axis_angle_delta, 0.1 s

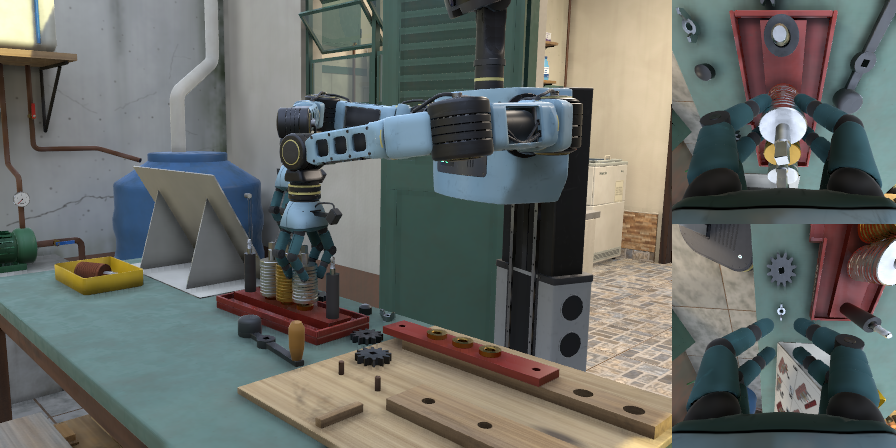R 448 -132 154, 0 0 -100, 91 42 0, 20, tips 19 -18 131, 19 18 131, -19 18 131, -19 -18 131. L 494 83 102, -1 -1 -100, 92 38 -1, 22, tips 20 18 130, 19 -20 130, -19 -23 130, -19 22 130. Base. Camera 829 1156 363, -34 -93 -15, -94 35 0

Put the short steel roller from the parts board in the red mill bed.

right position: -0.1 0.0 0.0; thumb: 0.0 0.0 0.0; index: 0.0 0.0 0.0; middle: 0.0 0.1 0.0; ring: 0.0 0.0 0.0
left position: -0.1 0.0 -0.8; rotation: -0.38 -0.91 -0.17 0.1; gripper: 0.7; thumb: -0.2 -3.0 -1.6; index: 0.2 4.7 -3.6; middle: 0.2 4.9 -3.7; ring: 0.2 -4.8 -3.7
base: 0.0 0.0 0.0
